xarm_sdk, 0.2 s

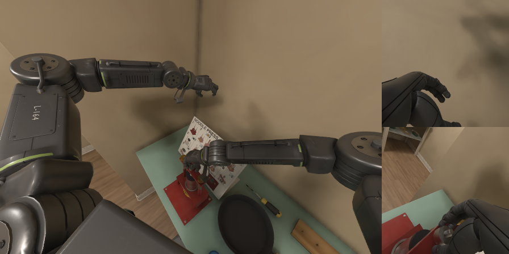R 377 141 287, -1 -2 -100, 20 98 -2, 28, tips 11 19 105, 20 59 105, 5 60 105, -9 35 47, -18 35 43. L 622 178 507, 62 -2 -79, -33 90 -27, 41, tips 12 -13 105, 20 -66 106, 5 -66 105, -8 -34 55, -18 -33 50. Base. Camera 130 35 800, 65 29 -70, 41 -91 0
right.set_servo_cartesian([377.2, 140.7, 287.0, -179.1, -0.1, 168.4])
right.set_gripper_position(295)
right.move_thumb(11.4, 19.3, 104.9)
right.move_index(20.4, 59.3, 105.3)
right.move_middle(4.6, 60.3, 105.3)
right.move_ring(-8.9, 35.5, 47.1)
right.move_little(-18.3, 34.9, 42.9)
left.set_servo_cartesian([622.4, 177.6, 507.1, -160.8, 33.5, -149.3])
left.set_gripper_position(430)
left.move_thumb(12.4, -12.6, 104.8)
left.move_index(19.5, -65.7, 105.5)
left.move_middle(5.5, -66.3, 105.4)
left.move_ring(-8.4, -33.6, 55.3)
left.move_little(-18.1, -32.5, 50.1)
base.move(0.0, 0.0, 0.0)

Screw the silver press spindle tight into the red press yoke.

right.set_servo_cartesian([381.1, 142.9, 289.9, -179.7, 0.1, 192.9])
right.set_gripper_position(300)
right.move_thumb(11.5, 18.4, 104.9)
right.move_index(20.3, 59.1, 105.2)
right.move_middle(4.7, 58.8, 105.0)
right.move_ring(-9.0, 35.7, 46.8)
right.move_little(-17.7, 34.1, 43.5)
left.set_servo_cartesian([622.0, 178.2, 507.3, -160.8, 33.5, -149.3])
left.set_gripper_position(427)
left.move_thumb(12.2, -13.0, 104.7)
left.move_index(19.5, -65.8, 105.5)
left.move_middle(5.4, -66.5, 105.3)
left.move_ring(-8.4, -33.6, 55.6)
left.move_little(-17.9, -33.0, 49.9)
base.move(0.0, -0.1, 0.0)
